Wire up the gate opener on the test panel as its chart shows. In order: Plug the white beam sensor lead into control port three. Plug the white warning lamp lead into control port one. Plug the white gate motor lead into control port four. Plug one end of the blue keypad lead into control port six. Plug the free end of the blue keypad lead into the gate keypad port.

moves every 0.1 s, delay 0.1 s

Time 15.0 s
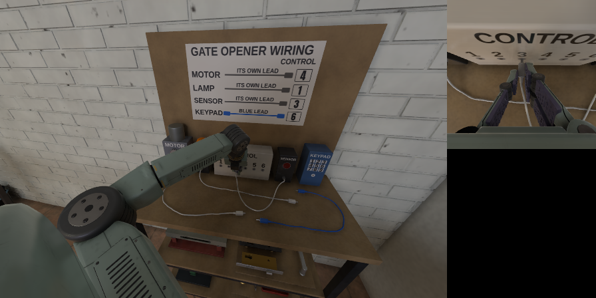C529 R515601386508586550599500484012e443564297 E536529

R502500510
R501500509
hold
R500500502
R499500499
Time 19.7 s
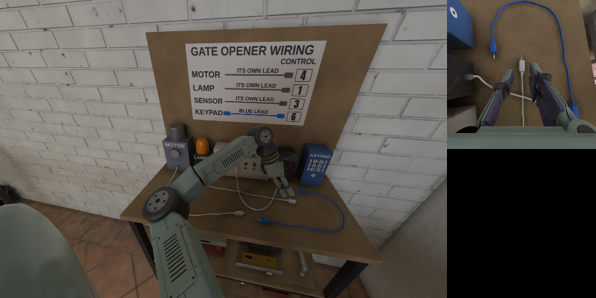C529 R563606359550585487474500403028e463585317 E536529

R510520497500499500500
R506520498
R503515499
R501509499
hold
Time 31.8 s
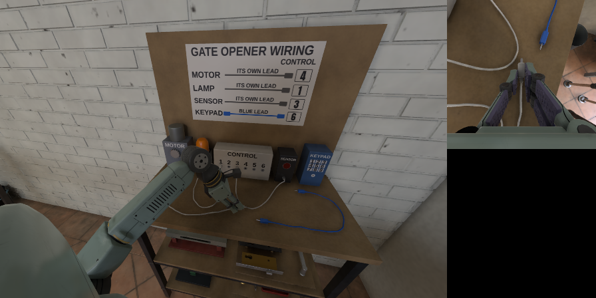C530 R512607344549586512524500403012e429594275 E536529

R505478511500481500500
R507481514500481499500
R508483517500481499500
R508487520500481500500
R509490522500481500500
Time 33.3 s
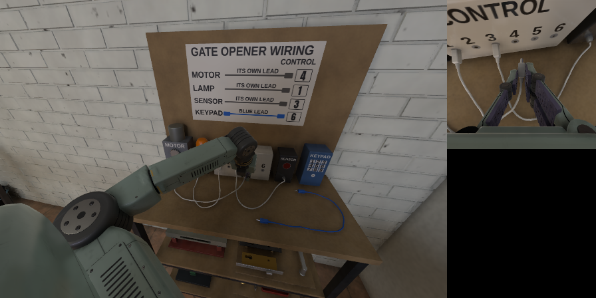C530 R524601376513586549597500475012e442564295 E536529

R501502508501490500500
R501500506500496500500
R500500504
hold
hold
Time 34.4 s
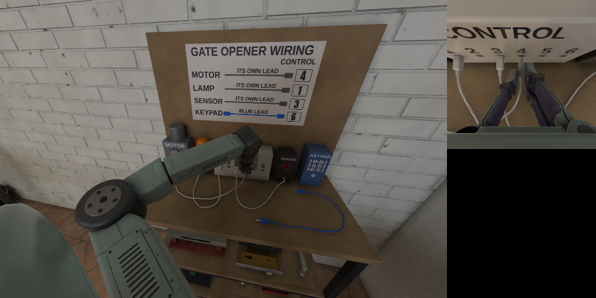C530 R524602384508586550599500484012e447563301 E536529

R502499508
R502500509501500500500
R502500511
R502500509
hold
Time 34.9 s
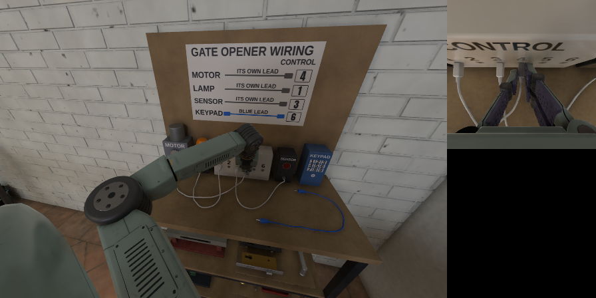C529 R525602387508587549599500484012e449563303 E536529

R500500503
R500500499
R500500498
hold
hold
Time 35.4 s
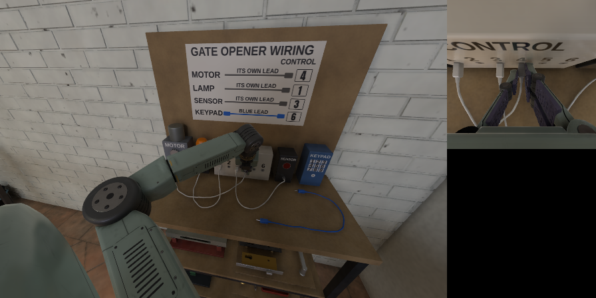C530 R525602386508586551599500484012e448563302 E536529

R500499499500500500516
hold
hold
hold
hold
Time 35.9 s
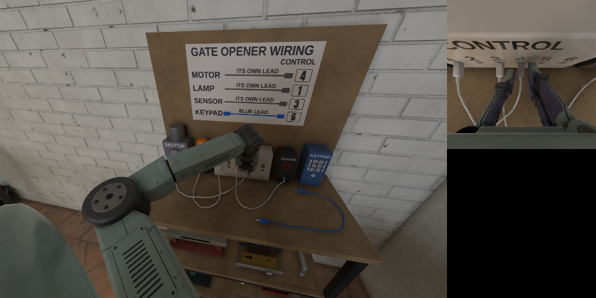C530 R525601386508586551599500484028e448563302 E536529

hold
R500499499
R499497498500499500500
R500493494500494500500
R501489489500488500500
R503486483500484500500
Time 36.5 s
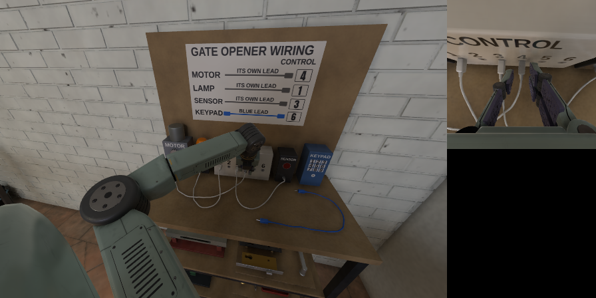C530 R525599383503586551600500493028e449560301 E536529

R505485478500481500500
R508488474499481500500
R510490473499481500500
R511492472500480500500
R512494471500481500500
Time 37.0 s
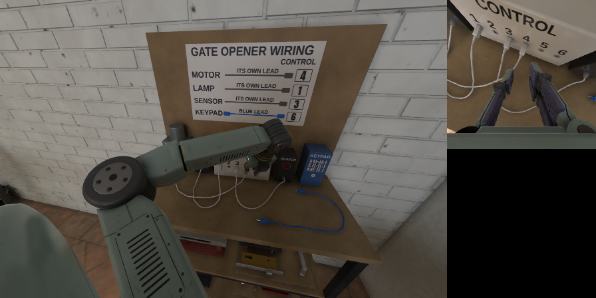C530 R530592369485586549596500529028e456548303 E536529

R512496470499481500500e521490510
R512498470499481501500e522501517
R513501472499481500500e523499516
R514502471499480500500e524492512
R513504470499480500500
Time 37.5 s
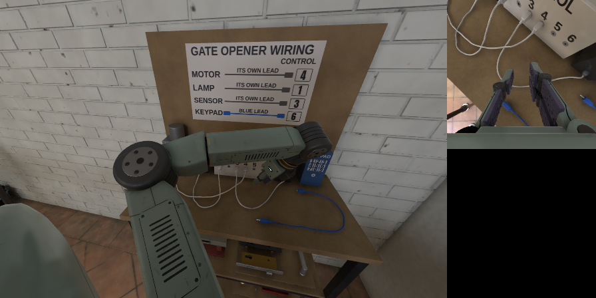C530 R537591353469586540579500561028e468544309 E536529

R513506472500481500500
R513509472500481500500
R513511472499481500500
R511514475499481500500e523492506
R509517478499480500500e521492505
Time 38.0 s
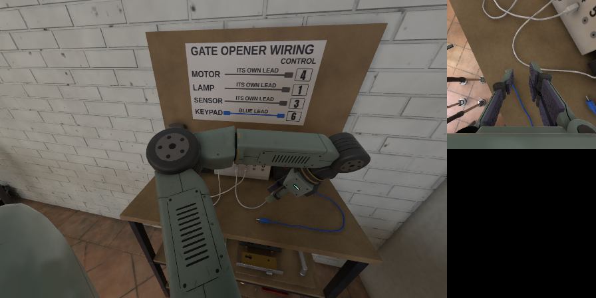C530 R544596338456586527552500585028e480539314 E536529

R506517484500480500500
R503516491500481500500
R501513495499483500500
R499509498499486499500
R499505499500490499500
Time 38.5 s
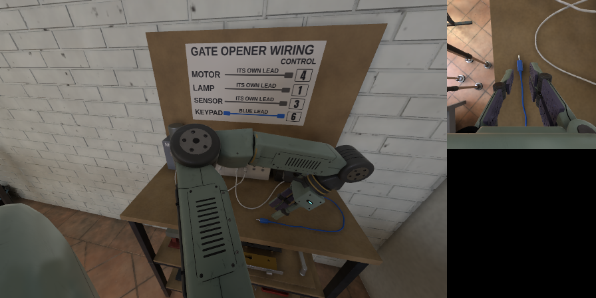C530 R545604333450586511521500598028e487539316 E536529

hold
hold
hold
hold
R494508501
R489516502500499500500
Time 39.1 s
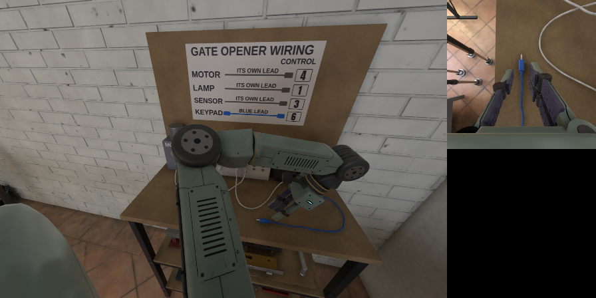C530 R545605333450586509517500598028e486540316 E536529

R490520503
R494519502500499500500
R497515500
R499509500
R500504500
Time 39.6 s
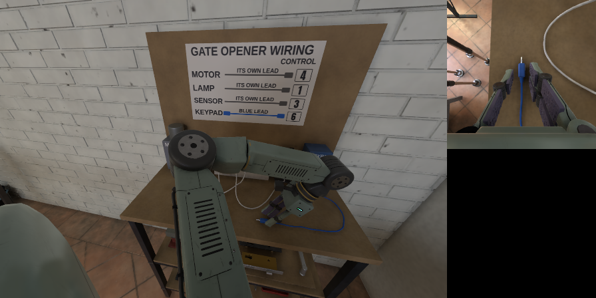C530 R541614334449586508516500599028e484543318 E536529

hold
hold
R500501500500500500478
hold
hold
hold
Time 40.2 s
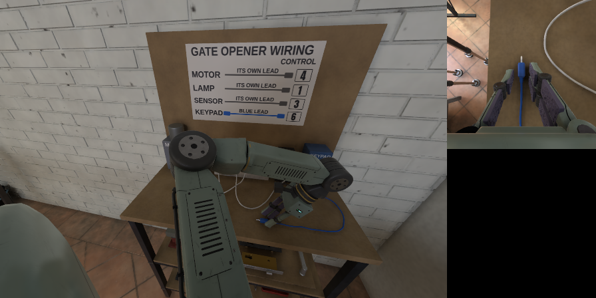C529 R541615334450586509516499599022e484543318 E536529

hold
hold
hold
hold
R499499500500501500500
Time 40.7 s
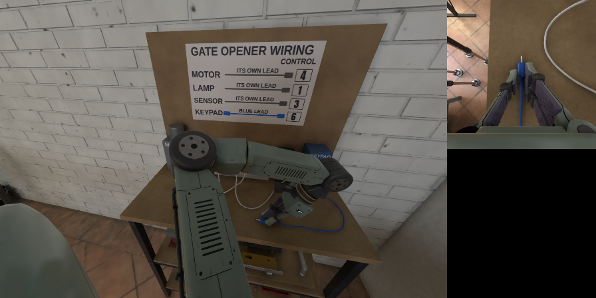C530 R541615334450586508516500599012e484543318 E536529

R499497500500503500500
R500493501500507500500
R501489502500513500500
R500484504500517500500e492497495
R500480506500519500500
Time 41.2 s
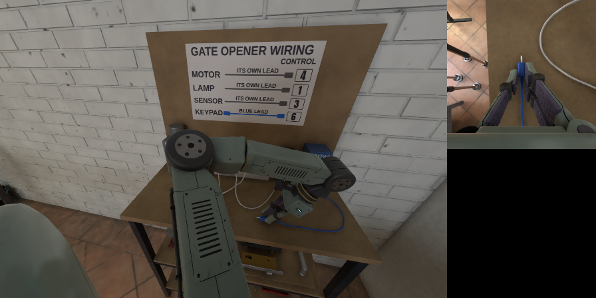C530 R541611334452586516531500595012e481542316 E536529

R500480508500519500500
R500479511500519501500
R500481514500519501500
R500483517500519500500
R500486519500519500500
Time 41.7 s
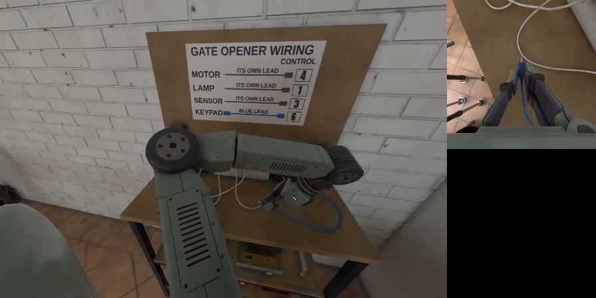C530 R541600340460586532562501578012e475540311 E536529

R500489521500519500500
R501492523501519500500
R501494523501519500500
R501497524500519500500
R501500524500519500500
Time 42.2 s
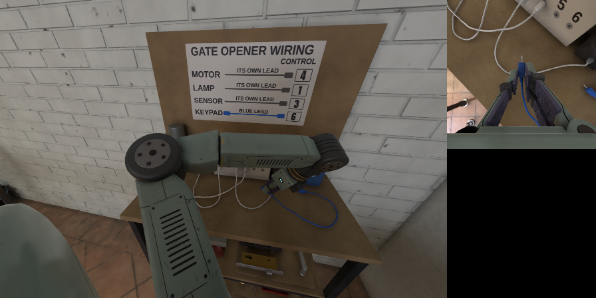C530 R541595351472586543584501554012e469542309 E536529

R501503523501519499500
R501505523501520499500
R502508523500520500500
R502510522500519500500
R502510520500519500500
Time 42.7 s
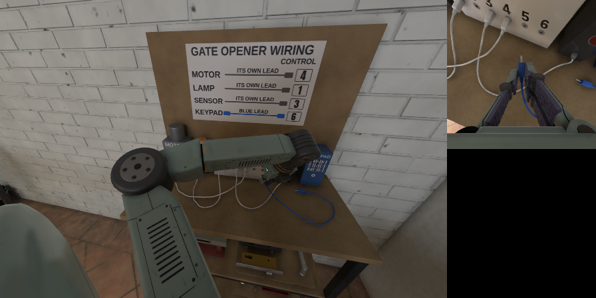C530 R542598365491586550599501517012e460551308 E536529

R503509519501519500500
R503506515501517499500
R502504510500515499500
R501501507500510500500
R501500506
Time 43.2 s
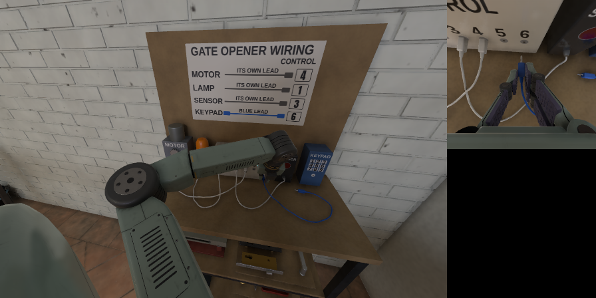C530 R543601373507586550599500486012e456559307 E536529

R502500504500501500500
hold
hold
hold
hold
R501500508
